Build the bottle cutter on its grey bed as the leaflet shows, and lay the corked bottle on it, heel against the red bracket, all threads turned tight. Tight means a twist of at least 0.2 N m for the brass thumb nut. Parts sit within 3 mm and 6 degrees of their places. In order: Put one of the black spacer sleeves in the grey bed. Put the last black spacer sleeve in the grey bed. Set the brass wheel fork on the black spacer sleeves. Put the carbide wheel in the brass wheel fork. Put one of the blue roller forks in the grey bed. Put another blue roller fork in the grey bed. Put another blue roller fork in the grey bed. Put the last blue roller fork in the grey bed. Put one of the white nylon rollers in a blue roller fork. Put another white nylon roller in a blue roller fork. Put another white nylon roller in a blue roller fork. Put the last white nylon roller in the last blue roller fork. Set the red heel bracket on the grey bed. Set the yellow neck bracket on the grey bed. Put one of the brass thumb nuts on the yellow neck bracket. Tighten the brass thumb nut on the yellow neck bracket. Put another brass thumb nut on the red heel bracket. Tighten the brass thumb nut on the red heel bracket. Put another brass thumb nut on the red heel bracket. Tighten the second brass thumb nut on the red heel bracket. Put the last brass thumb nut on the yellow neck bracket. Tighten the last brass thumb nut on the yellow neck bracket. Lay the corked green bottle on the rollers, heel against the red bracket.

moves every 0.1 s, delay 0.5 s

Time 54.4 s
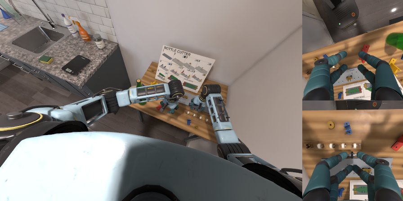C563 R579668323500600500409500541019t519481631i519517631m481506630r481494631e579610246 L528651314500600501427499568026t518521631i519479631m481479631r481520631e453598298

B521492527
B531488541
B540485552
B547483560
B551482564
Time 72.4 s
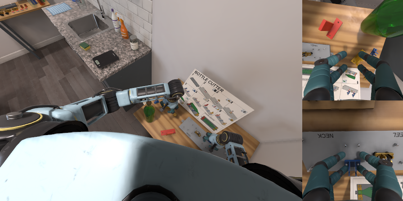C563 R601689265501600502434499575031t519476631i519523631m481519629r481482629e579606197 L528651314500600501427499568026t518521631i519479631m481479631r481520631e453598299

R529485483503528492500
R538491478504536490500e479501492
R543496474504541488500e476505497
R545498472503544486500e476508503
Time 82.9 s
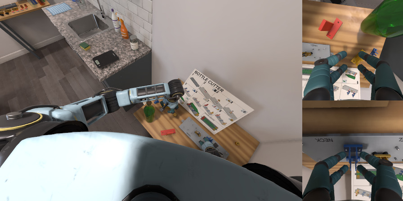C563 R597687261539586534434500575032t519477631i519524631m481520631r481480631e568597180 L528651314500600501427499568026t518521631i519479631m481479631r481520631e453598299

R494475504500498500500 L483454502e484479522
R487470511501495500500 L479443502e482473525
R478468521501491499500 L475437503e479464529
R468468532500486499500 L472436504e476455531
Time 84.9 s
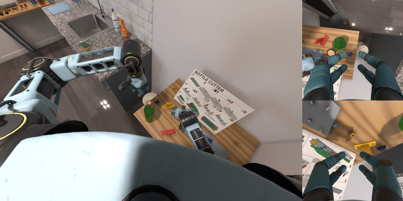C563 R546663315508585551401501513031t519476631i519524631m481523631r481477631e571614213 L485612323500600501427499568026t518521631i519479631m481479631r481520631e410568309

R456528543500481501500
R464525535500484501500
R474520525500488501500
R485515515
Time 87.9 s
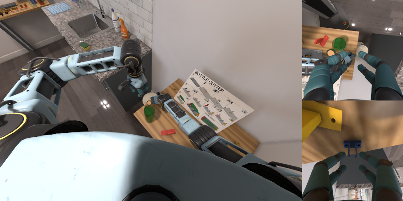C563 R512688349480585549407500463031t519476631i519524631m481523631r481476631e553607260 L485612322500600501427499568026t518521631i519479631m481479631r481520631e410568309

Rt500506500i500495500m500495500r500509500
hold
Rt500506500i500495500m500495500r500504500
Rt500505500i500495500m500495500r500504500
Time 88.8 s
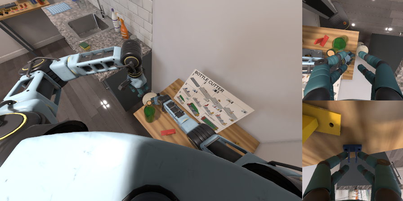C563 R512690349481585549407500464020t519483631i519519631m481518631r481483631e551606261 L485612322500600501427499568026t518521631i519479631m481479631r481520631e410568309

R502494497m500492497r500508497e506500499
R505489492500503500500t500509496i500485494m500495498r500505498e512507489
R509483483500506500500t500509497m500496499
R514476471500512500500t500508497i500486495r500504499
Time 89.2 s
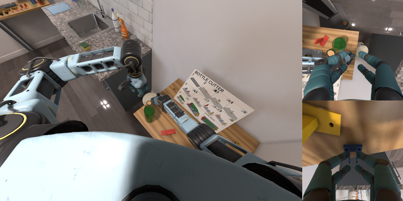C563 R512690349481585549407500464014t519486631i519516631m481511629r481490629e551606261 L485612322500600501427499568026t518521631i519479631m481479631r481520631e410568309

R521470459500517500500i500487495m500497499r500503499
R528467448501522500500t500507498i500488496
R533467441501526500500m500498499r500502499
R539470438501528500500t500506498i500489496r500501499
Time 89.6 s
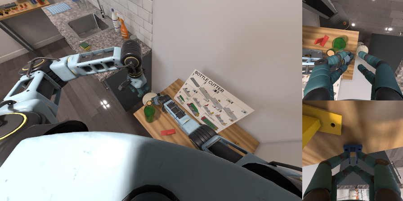C564 R513689348482585549406500465014t519486630i519516631m481507627r481495627e553607260 L485612322500600501427499568026t518521631i519479631m481479631r481520631e410568309

R543476438500529500500i500490497m500499500
R550483441500529499500t500505498i500491497m500500501r500499500e509498436
R556490445500529499500m500501500
R563497450500529499500i500492497
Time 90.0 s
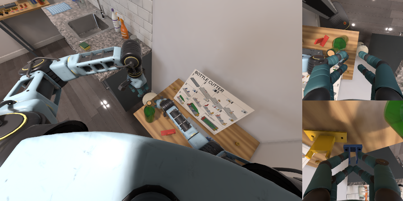C563 R519679335491585551402500483014t519486631i519516631m481507628r481494628e561614245 L485612322500600501427499568026t518521631i519479631m481479631r481520631e410568309

R568502457500529499500i500491497
R572508464500529499500i500490497m500499500r500501500
R575512471500529499500t500507498i500489496m500497499r500503499
R576517477500528499500i500488496
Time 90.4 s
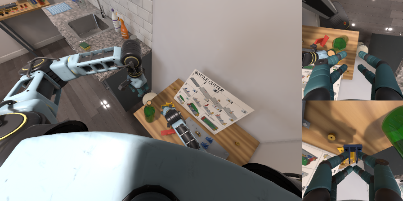C563 R533672316506585552401499514014t519486631i519517631m481508628r481493628e566616223 L485612322500600501427499568026t518521631i519479631m481479631r481520631e410568309

R574520481500527499500
R567521485500524499500t500506498i500490496m500499500r500501500
R555521488500521499500t500505498i500491497m500500501r500500501
R540518491500515499500i500492497m500501500r500499500
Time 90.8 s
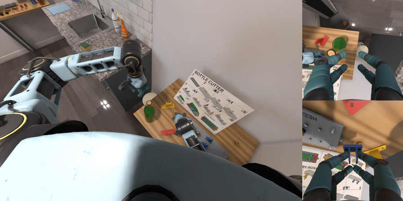C563 R555672303522585547410499544014t519486631i519516631m481508628r481493628e570612207 L485612322500600501427499568026t518521631i519479631m481479631r481520631e410568309

R525514494500510499500t500504498m500501500r500499500
R513509496t500504499i500494498m500502500r500498500
Ri500493498r500499501
Rt500506498i500490496m500498499r500502499
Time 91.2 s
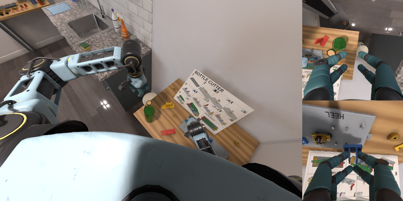C563 R578679297535585539426499567014t519486631i519516631m481508628r481494628e573610203 L485612322500600501427499568026t518521631i519479631m481479631r481520631e410568309

Rt500507498i500489496m500496499r500504499
hold
Ri500490497m500498500r500502500
Rt500506498i500491497m500499500r500501500
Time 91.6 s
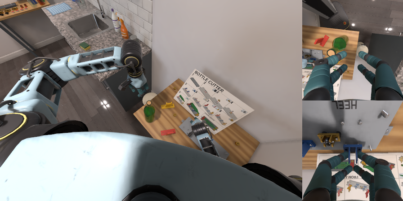C563 R587683295539585535434500575015t519485631i519516631m481509629r481492628e573611204 L485612322500600501427499568026t518521631i519479631m481479631r481520631e410568309

Rt500505498i500492497m500501500r500499500
Rt500504499i500494498m500503501r500497501
Rt500503499i500495498m500504501r500496501
Ri500495499
Rt500503499
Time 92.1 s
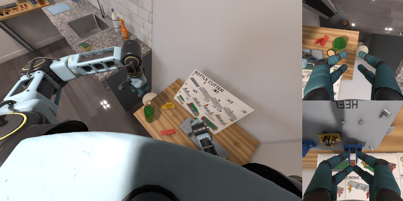C563 R587684295540585535434500575014t519486631i519516631m481508628r481494628e573611204 L485612322500600501427499568026t518521631i519479631m481479631r481520631e410568309

Rt500504499i500493498m500499500r500501500
Ri500492497m500498499r500502499
R499500499
Rm500499500
Ri500494498
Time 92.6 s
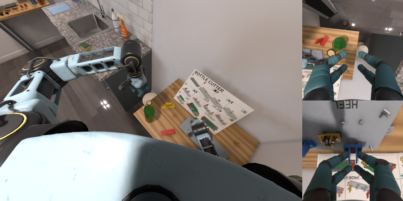C563 R587684295540585535434500575015t519485631i519517631m481511629r481491629e573611204 L485612322500600501427499568026t518521631i519479631m481479631r481520631e410568309

Rm500501500r500499500
Rm500501500
Rr500499501
hold
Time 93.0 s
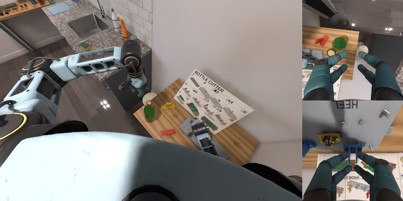C563 R587684295540585535434500575015t519485631i519516631m481510629r481491629e573611204 L485612322500600501427499568026t518521631i519479631m481479631r481520631e410568309

Rm500499500r500501500
R500500499499500500500r500501500
R500501498499500499500
R500502498m500501500r500499500
R500503498t500504499i500495499m500502501
R500504499t500503499
R500505499r500499501
R499506499i500495499
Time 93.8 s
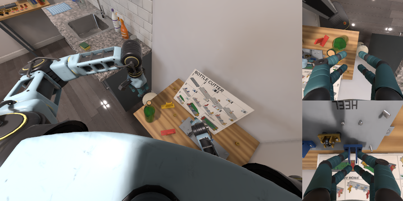C563 R587684295540585534434500575015t519485631i519516631m481510629r481491629e573611204 L485612322500600501427499568026t518521631i519479631m481479631r481520631e410568309

R499506499m500501500r500499500
R500506499t500502499i500496498m500502500r500499500
R500504499r500498500
R500503499i500497499
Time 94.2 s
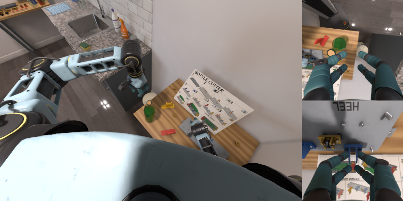C563 R587685295540585534434501575015t519485631i519517631m481511630r481490629e572611205 L485612322500600501427499568026t518521631i519479631m481479631r481520631e410568309

Rt500505498i500493498m500497499r500502499
Rt500507498i500489497m500493498r500507498
Rt500508497i500487495m500492497r500508497
hold
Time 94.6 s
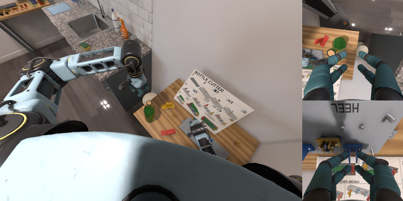C563 R587687295540585534434501575016t519485631i519517631m481513630r481489630e572611205 L485612322500600501427499568026t518521631i519479631m481479631r481520631e410568309

Rt500507498i500490496m500498499r500502499
Rt500505498i500491497m500501500r500499500
Rt500505499i500492498m500501501
Rt500504499i500493498m500502501r500498501
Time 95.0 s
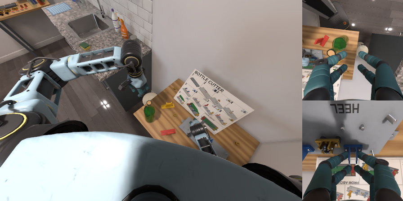C563 R587688295540585534434501575014t519486631i519516631m481509629r481492629e572611205 L485612322500600501427499568026t518521631i519479631m481479631r481520631e410568309

hold
Rt500502499i500496499m500501500r500499500
Rt500500499i500500499m500499500r500501500
Rt500498500i500502500m500501500r500499500
Rt500496500i500504500m500504500r500496500
Rt500492500i500508500m500510501r500489501
Rm500511502r500488502
Ri500503500m500509502r500490502
Rm500506501r500493501
R500497499
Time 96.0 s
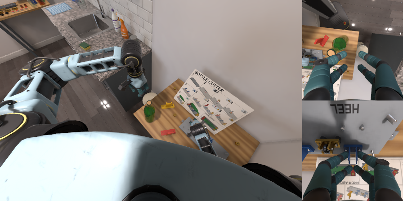C563 R587688295540585534434501575017t519484631i519518631m481509629r481492629e572611205 L485612322500600501427499568026t518521631i519479631m481479631r481520631e410568309

R500494499
R500489499m500501500
R500482499
R500476500
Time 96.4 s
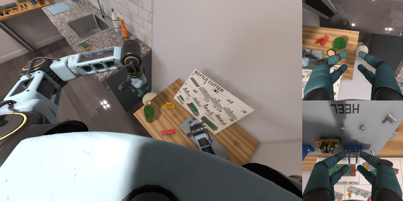C563 R587688295540585534434501575032t519477631i519524631m481520630r481481630e572611205 L485612322500600501427499568026t518521631i519479631m481479631r481520631e410568309

R500473500r500499500
R500475499
R500481499
R500487499
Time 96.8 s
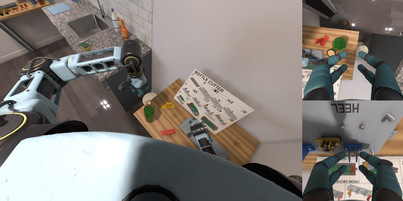C563 R587686294540585534434501575031t519476631i519524631m481523631r481477631e572611205 L485612322500600501427499568026t518521631i519479631m481479631r481520631e410568309

R500493500
hold
hold
hold
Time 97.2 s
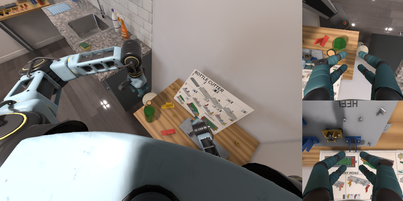C563 R587678295540585534434501575031t519476631i519524631m481523631r481477631e573610203 L485612322500600501427499568026t518521631i519479631m481479631r481520631e410568309

hold
Re522496506
R499499500e545490514
Re562484522
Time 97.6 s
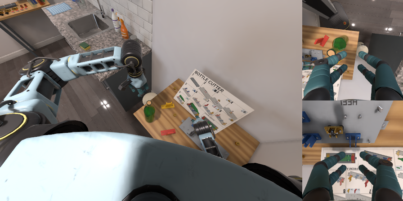C563 R587675295540585534434501575031t519476631i519524631m481523631r481476631e574610202 L485612322500600501427499568026t518521631i519479631m481479631r481520631e410568309

Re565479529
Re561475534
Re555472537
Re547471539
Re540471540
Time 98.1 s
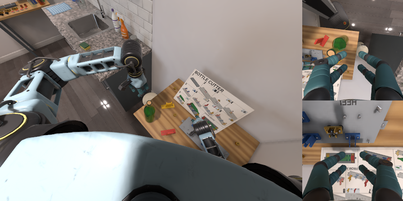C563 R586675295540585534434501575031t519476631i519524631m481523631r481476631e579609204 L485612322500600501427499568026t518521631i519479631m481479631r481520631e411568309

Re533472540
Re528473540
Re523473540
Re518474539
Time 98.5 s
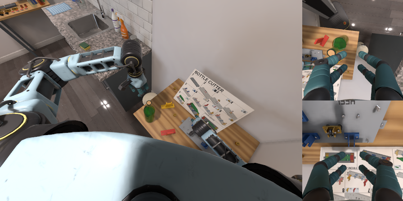C563 R586675295541585535434501575031t519476631i519524631m481523631r481476631e598602213 L485612322500600501427499568026t518521631i519479631m481479631r481520631e410568309

Re514474539
Re510475539
Re507474540
Re503474541
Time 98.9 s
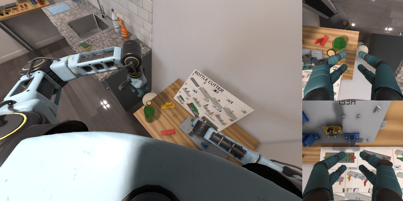C563 R586675295541585535434501575031t519476631i519524631m481523631r481476631e610594226 L485612322500600501427499568026t518521631i519479631m481479631r481520631e410568309

Re500474541
Re499480531
R501499499
hold
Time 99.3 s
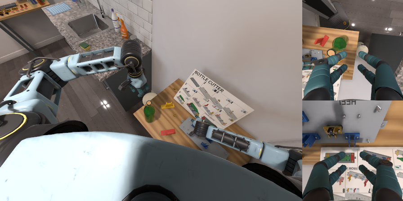C563 R586675295540585534434501575031t519476631i519524631m481523631r481476631e615585238 L485612322500600501427499568026t518521631i519479631m481479631r481520631e410568309

hold
hold
hold
R498500496499496501500
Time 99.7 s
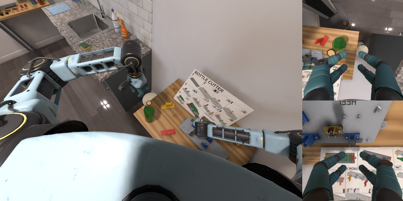C563 R586675294540585534434501575031t519476631i519524631m481523631r481476631e615578251 L485612322500600501427499568026t518521631i519479631m481479631r481520631e410568309

R496500490498491502500
R493501481496483503500
R490502472494475505500
R486503463492467506500e515489470
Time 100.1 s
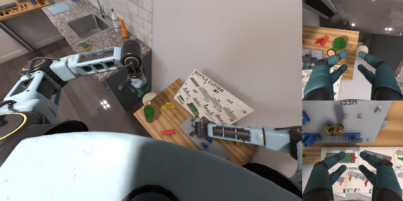C563 R586675294540585534434501575031t519476631i519524631m481523631r481476631e615577252 L484612322500600501427499568026t518521631i519479631m481479631r481520631e410568309

R483504456490461506500e516489463
R481504452489458506500e514489462
R480504451488456505500e511489466
R479504450487455503500e508491472
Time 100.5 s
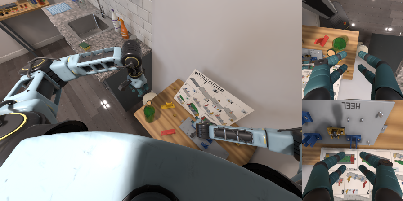C563 R585676292536586535428502570031t519476631i519524631m481523631r481476631e617576250 L485612322500600501427499568026t518521631i519479631m481479631r481520631e410568309

R478504450487455501500e505494478
R477504449487455499500e503498484
R476504448487456498500e500502489
R476504447487456496500e498507493
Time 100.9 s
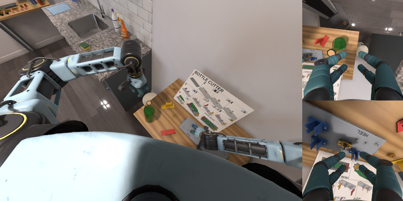C563 R580677280516592536407502536031t519476631i519524631m481523631r481476631e621572240 L484612322500600501427499568026t518521631i519479631m481479631r481520631e410568309

R476505447488456495500e496511498
R477506447489457494500e494516500
R478507450490459493500e491520503
R481508457491465493500e490521505
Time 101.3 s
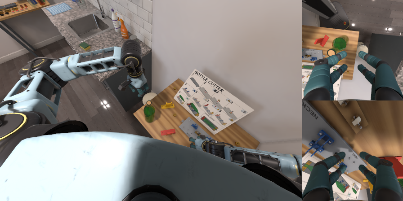C563 R573678263498597526401502486031t519476631i519524631m481523631r481476631e623570232 L484612322500600501427499568026t518521631i519479631m481479631r481520631e410568309

R485509465493472494500e490520504
R490508477496482496500e492516501
R494507486498490498500e495511499
R497505493499495499500e497506498
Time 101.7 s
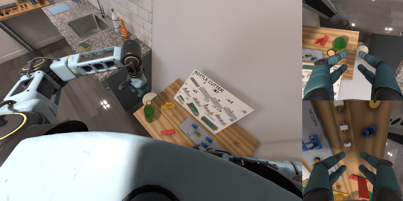C563 R565680246494599510419502441031t519476631i519524631m481523631r481476631e622573231 L485612322500600501427499568026t518521631i519479631m481479631r481520631e410568309

hold
hold
hold
hold
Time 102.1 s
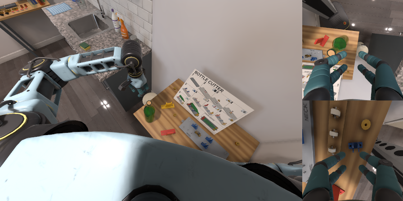C563 R560683234499600501444500417031t519476631i519524631m481523631r481476631e619580232 L485612322500600501427499568026t518521631i519479631m481479631r481520631e410568309

hold
hold
R501503498
R502508498
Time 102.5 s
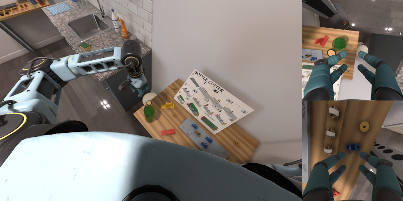C563 R559684232500600500448500415031t519476631i519524631m481523631r481476631e618581231 L485612322500600501427499568026t518521631i519479631m481479631r481520631e410568309

R502515497
R501520497500501500500
R500520498
R500516499
R500510499
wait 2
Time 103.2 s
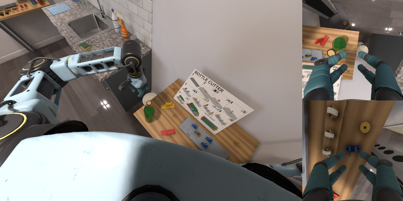C563 R560687232500600500448500415031t519476631i519524631m481523631r481476631e618582231 L485612322500600501427499568026t518521631i519479631m481479631r481520631e410568309

hold
hold
Rt500505500i500495500m500496500r500510500
hold
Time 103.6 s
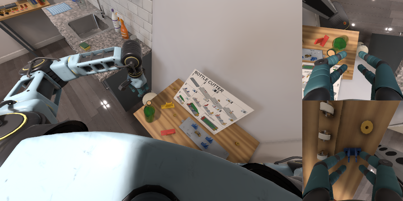C563 R560693232500600500447500415031t519476631i519524631m481523631r481476631e616585232 L485612322500600501427499568026t518521631i519479631m481479631r481520631e410568309

Rt500505500i500495500m500496500r500504500
Rt500505500i500495500m500496500r500504500
Rt500505500i500495500m500496500r500502500
Ri500496500m500496500
Rt500502499i500495499m500496499r500504499
Rt500508497i500487495m500489496r500512496
